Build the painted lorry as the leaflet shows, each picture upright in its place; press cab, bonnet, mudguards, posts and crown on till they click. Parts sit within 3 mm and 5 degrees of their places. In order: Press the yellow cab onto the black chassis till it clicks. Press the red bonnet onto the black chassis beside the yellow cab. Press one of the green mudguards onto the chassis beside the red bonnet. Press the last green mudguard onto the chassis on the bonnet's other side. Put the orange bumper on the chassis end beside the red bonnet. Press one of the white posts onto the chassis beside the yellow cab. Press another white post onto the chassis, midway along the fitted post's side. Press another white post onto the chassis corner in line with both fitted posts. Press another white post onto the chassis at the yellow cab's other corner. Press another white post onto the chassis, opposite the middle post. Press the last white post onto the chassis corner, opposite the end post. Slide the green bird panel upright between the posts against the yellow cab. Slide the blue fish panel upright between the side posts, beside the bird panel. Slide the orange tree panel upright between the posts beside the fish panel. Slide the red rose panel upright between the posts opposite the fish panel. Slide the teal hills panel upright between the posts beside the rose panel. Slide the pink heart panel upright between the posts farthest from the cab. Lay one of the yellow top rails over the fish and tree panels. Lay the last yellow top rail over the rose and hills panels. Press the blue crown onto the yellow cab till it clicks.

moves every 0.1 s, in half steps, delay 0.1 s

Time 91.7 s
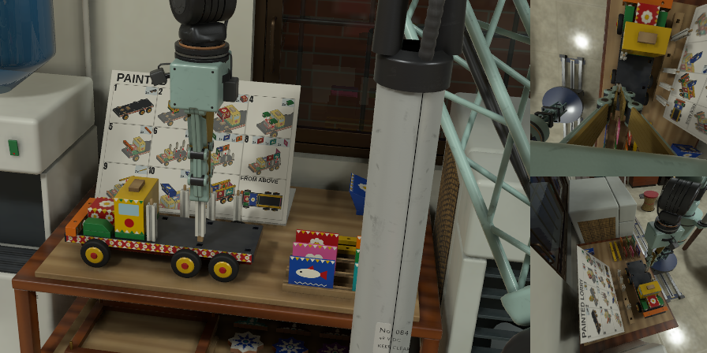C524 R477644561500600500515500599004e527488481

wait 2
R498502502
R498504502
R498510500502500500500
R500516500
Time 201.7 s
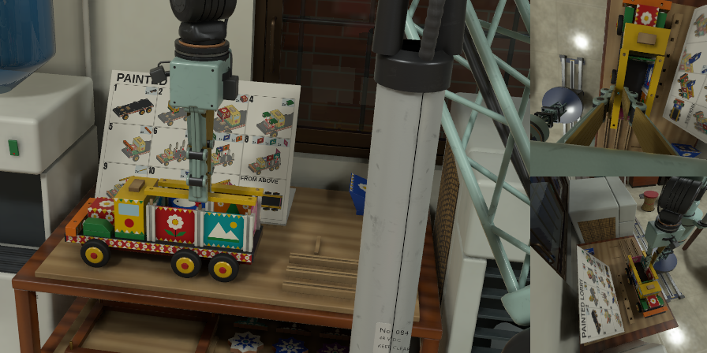C524 R476643561500600500515500599017e527488481

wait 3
R500506500
R498510502
R498516502
R500516500
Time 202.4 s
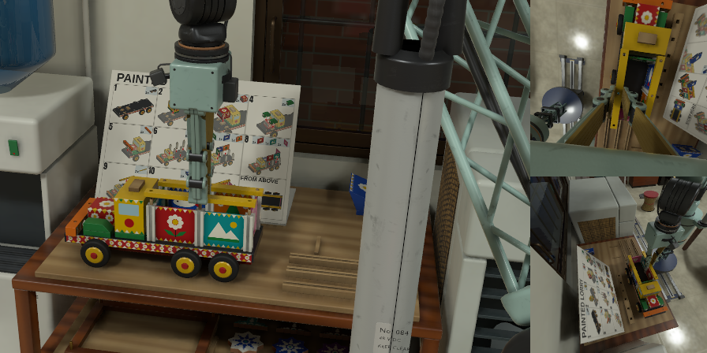C524 R476644561500600500515500599017e527489481

R500518500
R500518500
R500512500
R500504500
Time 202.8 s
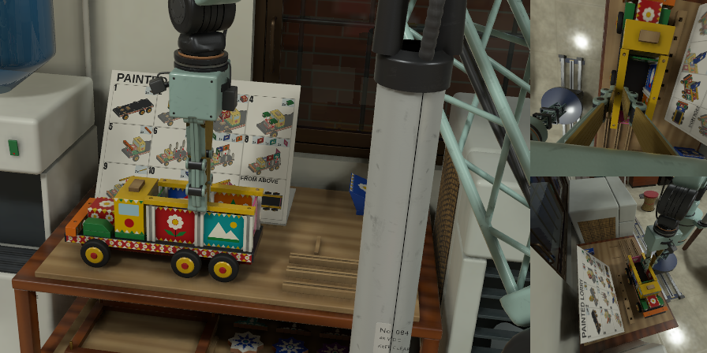C524 R476648561500600500515500599017e526490483

hold
hold
hold
R500502500500502500510
R500502500500502500508
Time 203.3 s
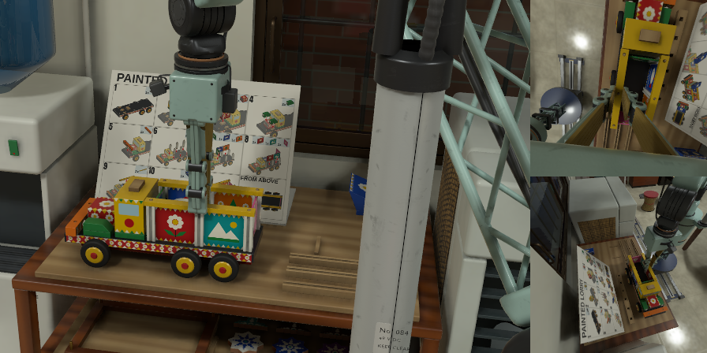C524 R476649561500600500515500599017e526490483

R500502500500500500500
hold
R500498500
R500486500
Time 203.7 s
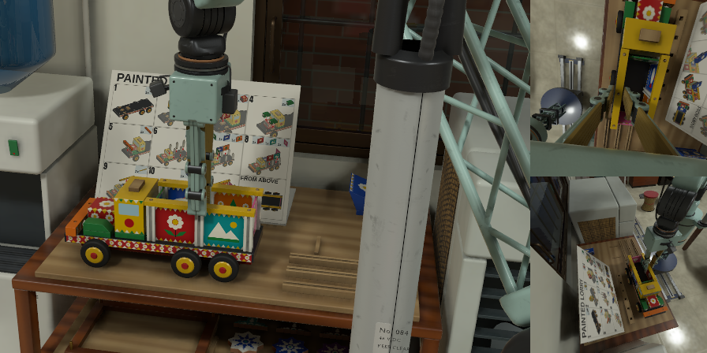C524 R476649561500600500516500599025e526490483

R502474500500500500540
R511464508500500500540
R526462516500500500540
R550478532498500500540
